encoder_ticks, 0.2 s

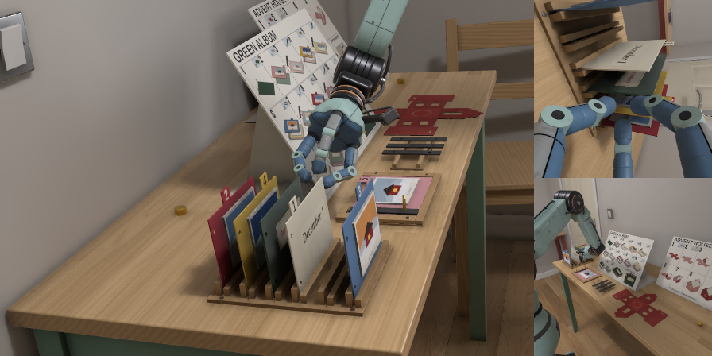R joints -25 44 99 102 53 -110, 450 452 99, 6 92 -39, 67 25 70, 17, tips 0 -17 147, 15 8 147, -14 8 147. Torso joints 243. Base. Camera 107 1459 503, 36 -86 -35, -93 -35 -11
1765,2552,3173,3211,2656,794,17,0,-17,147,15,8,147,-14,8,147,243,0,0,2048

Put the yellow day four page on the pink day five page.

1772,2603,3128,3257,2732,704,17,0,-17,147,15,8,147,-14,8,147,243,0,0,2048
